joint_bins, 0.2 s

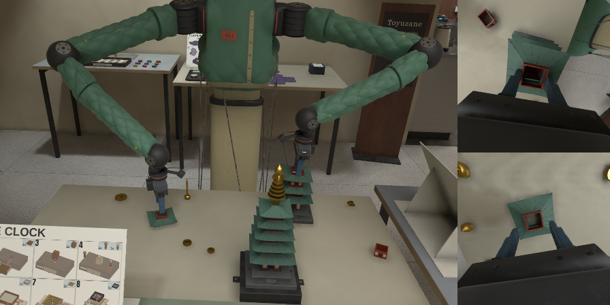R joints 75 51 -120 108 64 -54 -42, 607 -281 66, 0 1 -100, 94 35 0, 61. L joints 81 57 -116 125 70 -65 -19, 536 238 204, -6 -5 -100, -100 3 6, 48. Torso joints 841. Base. Camera 1816 -13 889, -90 -1 -44, -2 100 3

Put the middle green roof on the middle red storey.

127 127 128 127 127 129 128 142 128 128 128 128 128 128 128 83 128 128 128 128
